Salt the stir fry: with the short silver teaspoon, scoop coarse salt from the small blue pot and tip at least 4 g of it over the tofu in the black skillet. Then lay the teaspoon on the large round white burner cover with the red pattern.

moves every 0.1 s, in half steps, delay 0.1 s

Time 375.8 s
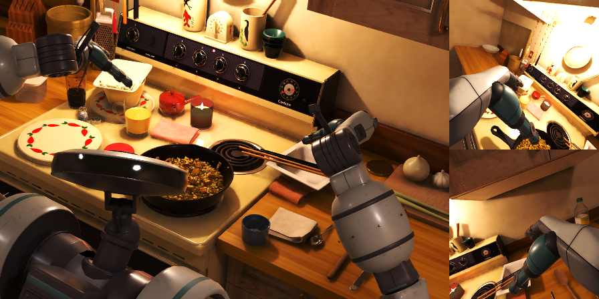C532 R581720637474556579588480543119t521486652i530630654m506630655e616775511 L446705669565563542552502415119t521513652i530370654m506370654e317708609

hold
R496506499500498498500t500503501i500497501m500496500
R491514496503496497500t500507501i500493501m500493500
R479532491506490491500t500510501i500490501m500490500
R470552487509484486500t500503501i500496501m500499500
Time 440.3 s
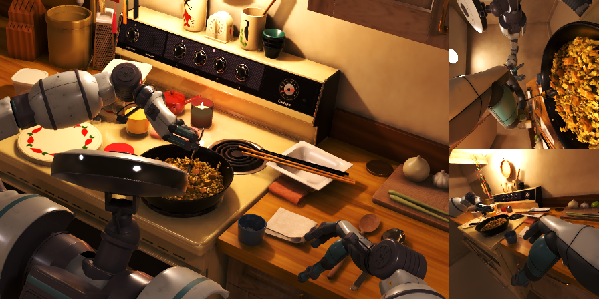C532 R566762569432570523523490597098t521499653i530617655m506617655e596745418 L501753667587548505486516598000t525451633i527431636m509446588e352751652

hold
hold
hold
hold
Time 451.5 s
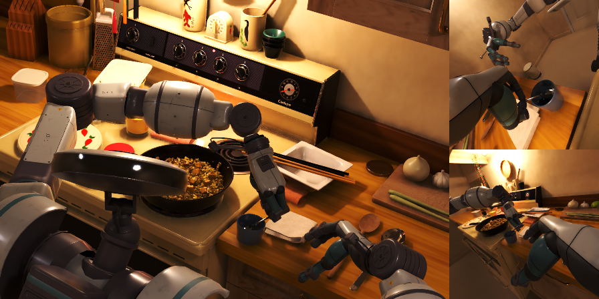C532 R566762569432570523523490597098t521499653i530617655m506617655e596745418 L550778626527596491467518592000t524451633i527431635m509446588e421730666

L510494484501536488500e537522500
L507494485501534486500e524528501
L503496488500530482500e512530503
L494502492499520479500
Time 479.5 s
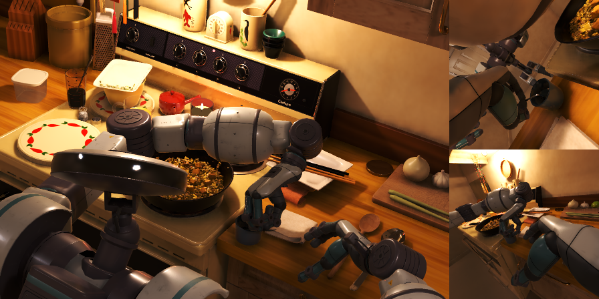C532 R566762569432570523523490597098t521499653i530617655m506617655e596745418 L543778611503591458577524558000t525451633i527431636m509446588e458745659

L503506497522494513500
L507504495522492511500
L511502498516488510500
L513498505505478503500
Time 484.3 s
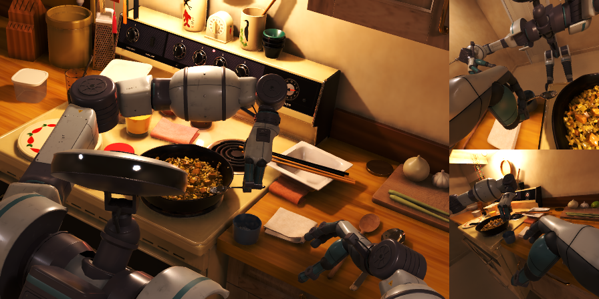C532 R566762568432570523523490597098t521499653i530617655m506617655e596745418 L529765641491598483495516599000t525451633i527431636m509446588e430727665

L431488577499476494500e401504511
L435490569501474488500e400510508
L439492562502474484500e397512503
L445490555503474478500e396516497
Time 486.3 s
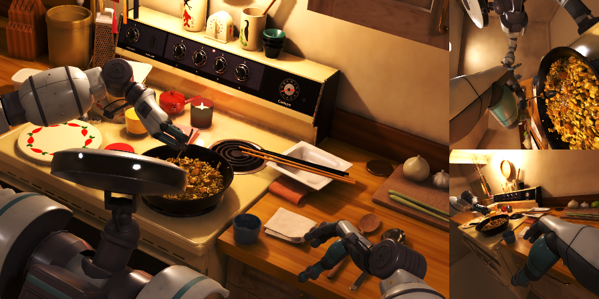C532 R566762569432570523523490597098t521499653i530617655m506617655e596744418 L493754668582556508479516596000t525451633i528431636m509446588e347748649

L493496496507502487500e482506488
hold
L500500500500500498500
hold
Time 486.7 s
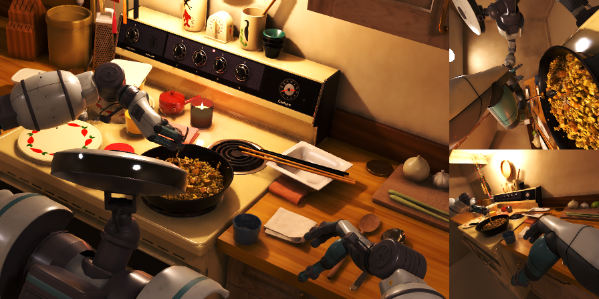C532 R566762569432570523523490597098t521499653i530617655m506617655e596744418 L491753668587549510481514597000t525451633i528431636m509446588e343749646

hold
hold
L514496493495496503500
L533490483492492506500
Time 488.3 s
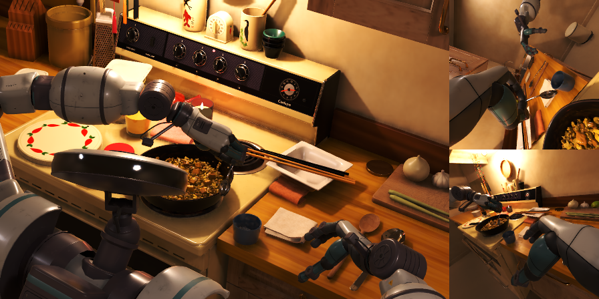C532 R566762569432570523523490597098t521499653i530617655m506617655e596744418 L526753645553579531423530557000t525451633i528431636m509446588e366720655

L547528455493476505500e562474516
L551542454495482503500e571520530
L542554467496488501500e557542531
L524562483496494499500e532542522
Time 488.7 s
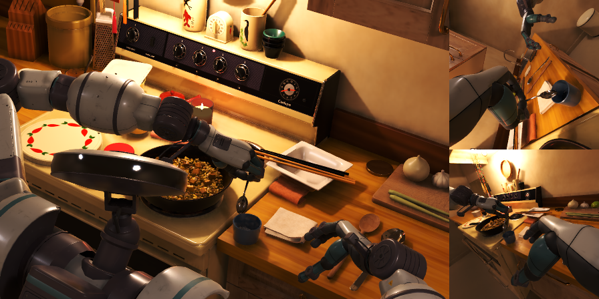C532 R566762568432570523523490597098t521499653i530617655m506617655e596745418 L535760637547582534416529545000t525451633i528431636m509446588e377718658

L509560496
L500556498498500500500
L500546500
L500534500496500501500
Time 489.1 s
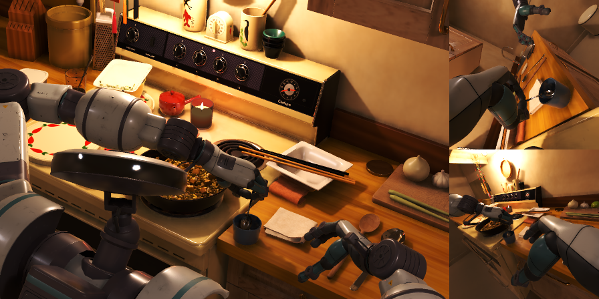C532 R566762568433570523523490597098t521499653i530617655m506617655e596744418 L537773636546582533415530543000t525451633i528431636m509446588e382727662

L500524498491500502500
L498518498487500503500
L497514495485498505500e502490498
L497512493482498506500e504492499
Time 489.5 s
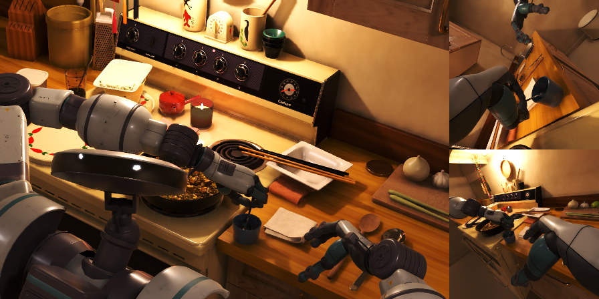C532 R566762569432570523523490597098t521499653i530617655m506617655e596744418 L536777635544586526414532540000t525451633i528431636m509446588e382728662

L499510494480498508500e506490499
L500510498477500509500e506498501
L503506505475502509500e506496501
L504506509475504511500
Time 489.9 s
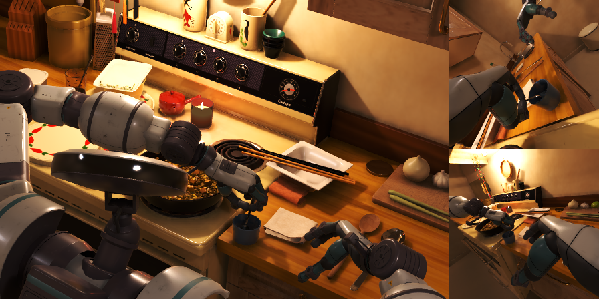C532 R566762568432570523523490597098t521499653i530617655m506617655e596745418 L536779634539591512412533535000t525451633i527431636m509446588e383727663

L510502508484512507500
L515498505496522501500
L518494502505530495500
L519492498510536494500
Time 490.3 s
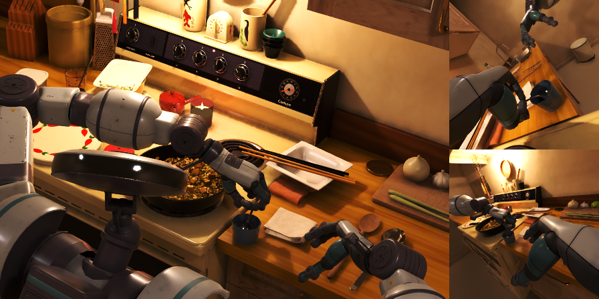C532 R566762569432570523523490597098t521499653i530617655m506617655e596745418 L539778634538592502417533545000t525451633i528431636m509446588e387733664

L517494496512536492500
L516494493515534489500
L508496494517524487500e507524504
L500500492518514486500e496508499
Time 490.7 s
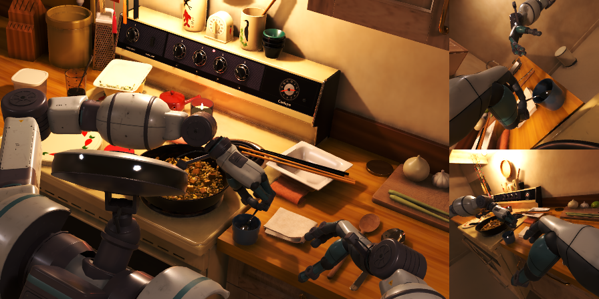C532 R566762569432570523523490597098t521499653i530617655m506617655e596745418 L542777633544590501431533565000t525451633i528431636m509446588e391740666

L494504490510506492500
L494510490500502500500
L497510495492500508500
L498510498485498513500
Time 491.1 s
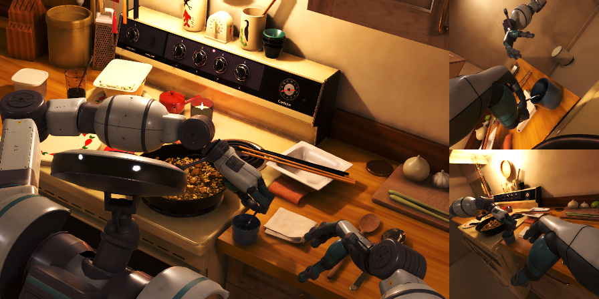C532 R566762568432570523523490597098t521499653i530617655m506617655e596745418 L541778632546589503435532569000t525451633i528431636m509446588e390742666

L502506502480498518500
L507506506479498522500
L508508508476500523500e540498505
L508508510476500523500
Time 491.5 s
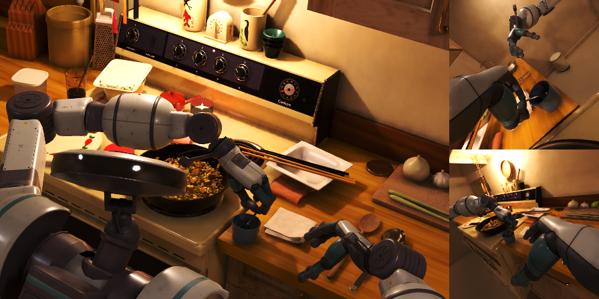C532 R566762568432570523523490597098t521499653i530617655m506617655e596744418 L541779632533594490429532563000t525451633i527431636m509446588e396742667

L508506510476498523500
L508502510479498522500
L508492510482498516500
L508480510487500513500
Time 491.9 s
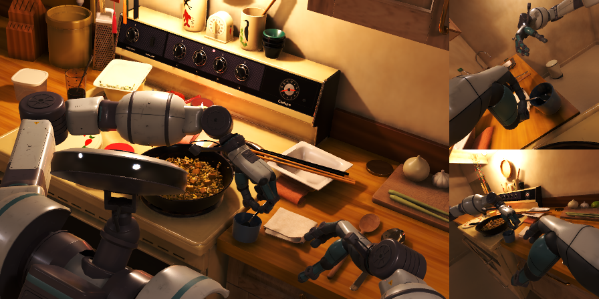C532 R566762569432570523523490597098t521499653i530617655m506617655e596744418 L542779633520595475424531557000t525451633i527431636m509446588e403743668

L506476508490500510500
L507480506492500508500e518484500
L503488503495500505500
hold
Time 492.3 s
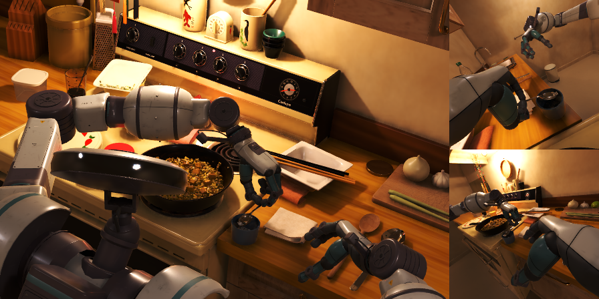C532 R566762569432570523523490597098t521499653i530617655m506617655e596744418 L543775634514594469423530556000t525451633i527431636m509446588e407741668

hold
hold
hold
hold
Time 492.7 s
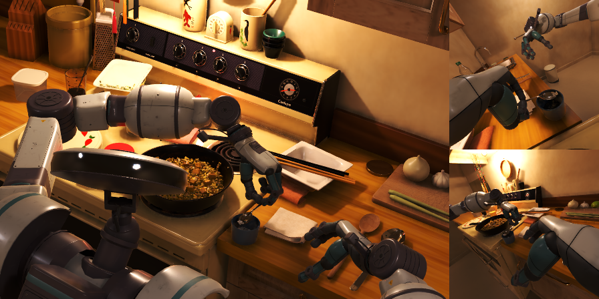C532 R566762569432570523523490597098t521499653i530617655m506617655e596744418 L543775634514594469423530556000t525451633i527431636m509446588e407741668

hold
hold
hold
hold
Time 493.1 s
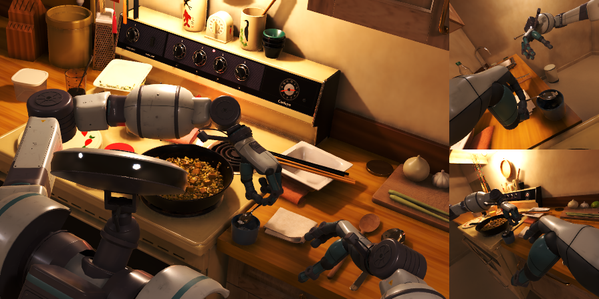C532 R566762569432570523523490597098t521499653i530617655m506617655e596744418 L543775634514594469423530556000t525451633i527431636m509446588e407741668

hold
L496496507498500500500
L491490514
L482480527494500501500
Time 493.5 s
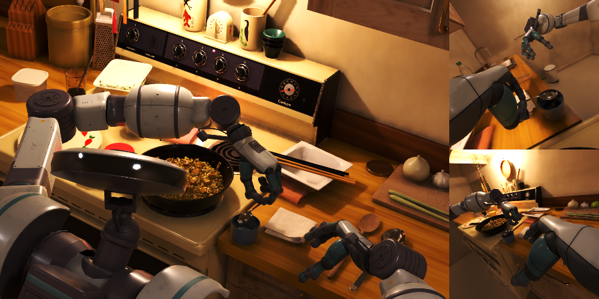C532 R566762568432570523523490597098t521499653i530617655m506617655e596744418 L543774635514594468423530556000t525451633i527431636m509446588e406741668

L476472536492500500500
L468470550494502499500e478504499
L460472561496506499500e476502499
L451472571498510498500e480498498
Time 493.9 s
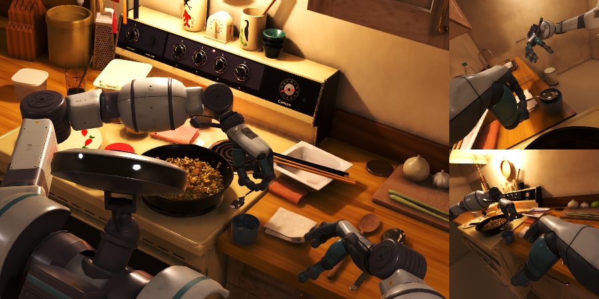C532 R566762568432570523523490597098t521499653i530617655m506617655e596744418 L537769644515592465423533555000t525451633i527431636m509446588e403742668

Re500498500 L448476576503512497500e480500498
L448480576508512492500e478500497
L449488571511514488500e482510500
L455484562514514483500e474506496
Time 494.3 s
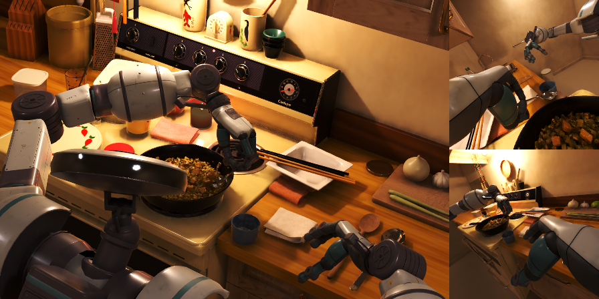C532 R566762569433570523523490597098t521499653i530617655m506617655e596744418 L526763661518593467431536563000t525451633i527431636m509446588e397743667

L458492550517514481500e470508495
L463486539520514476500e468506495
L465492529520512474500e461514493
L470488522521510472500e457514492
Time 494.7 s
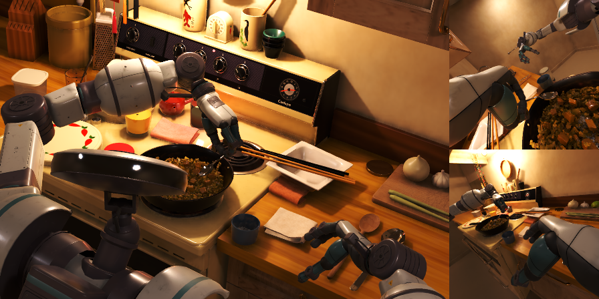C532 R566762568432570523523490597098t521499653i530617655m506617655e596744418 L519761669529592476443537573000t525451633i527431636m509446588e392744666

L472490516523506470500e449514489
L474492508523504470500e447518488
L474486504521502470500e444516485
L475494501521502470500e442522483
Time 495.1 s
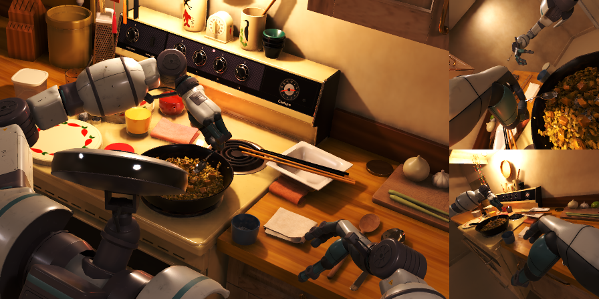C532 R566762568432570523523490597098t521499653i530617655m506617655e596745418 L513759673550586490455536582000t525451633i527431636m509446588e378749664

L477488503522502468500e443518481
L476492499521502470500e445520479
L477492495521502470500e444522477
L479490491521502470500e442520475
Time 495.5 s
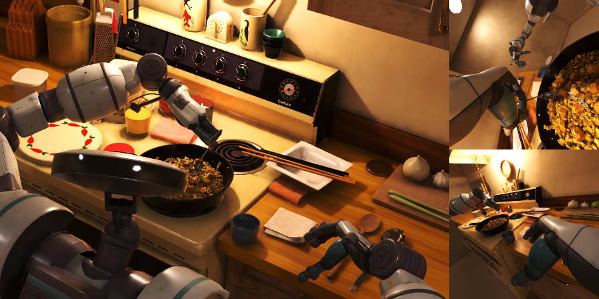C532 R566762569432570523523490597098t521499653i530617655m506617655e596744418 L509756673568573503463531588000t525451633i527431636m509446588e366752659

L480494489521500470500
L482492488521500472500
L484494488518500475500
L490496492512502482500
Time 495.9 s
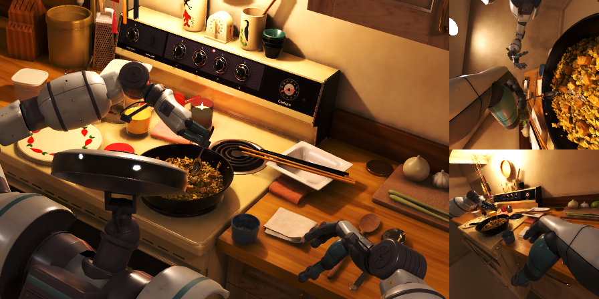C532 R566762569432570523523490597098t521499653i530617655m506617655e596744418 L506754671581557513469525592000t525451633i527431636m509446588e356757654

L493498496508502490500
L498498498
L500500498500500498500
hold
